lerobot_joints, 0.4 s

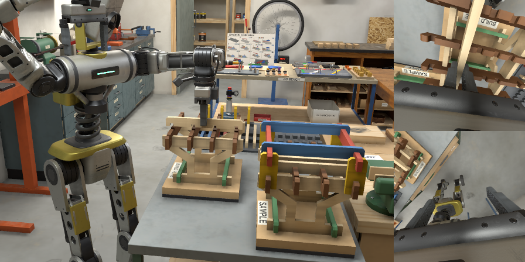R joints 153 44 -103 98 140 -114 60, 300 -200 491, 0 0 -100, 0 -100 0, 110. L joints 95 27 -82 87 94 -101 -86, 479 104 245, 1 1 -100, -55 84 0, 11. Torso joints 477. Base. Camera 1329 -901 661, -62 71 -32, 75 66 1
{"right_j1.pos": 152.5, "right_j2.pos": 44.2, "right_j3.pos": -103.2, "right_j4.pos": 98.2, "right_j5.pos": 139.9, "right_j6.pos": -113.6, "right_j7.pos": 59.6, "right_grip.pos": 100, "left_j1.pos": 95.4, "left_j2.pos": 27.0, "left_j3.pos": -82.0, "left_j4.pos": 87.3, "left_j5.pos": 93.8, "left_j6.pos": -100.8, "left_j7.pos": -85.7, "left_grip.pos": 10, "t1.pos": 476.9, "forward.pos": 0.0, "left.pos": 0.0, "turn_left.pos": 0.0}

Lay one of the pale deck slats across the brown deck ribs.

{"right_j1.pos": 152.5, "right_j2.pos": 44.2, "right_j3.pos": -103.2, "right_j4.pos": 98.2, "right_j5.pos": 139.8, "right_j6.pos": -113.6, "right_j7.pos": 59.6, "right_grip.pos": 100, "left_j1.pos": 94.5, "left_j2.pos": 27.6, "left_j3.pos": -82.0, "left_j4.pos": 87.9, "left_j5.pos": 93.4, "left_j6.pos": -99.9, "left_j7.pos": -85.8, "left_grip.pos": 0, "t1.pos": 477.0, "forward.pos": 0.0, "left.pos": 0.0, "turn_left.pos": 0.0}
